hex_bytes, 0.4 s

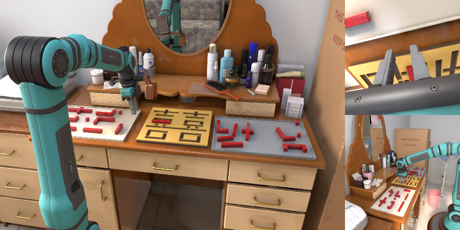R -181 623 1201, 13 99 -2, 19 0 98, 26. Camera 696, -1 48 88, 100 2 0

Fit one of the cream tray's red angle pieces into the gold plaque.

C5A7F37BD7F68CA7E9C3A
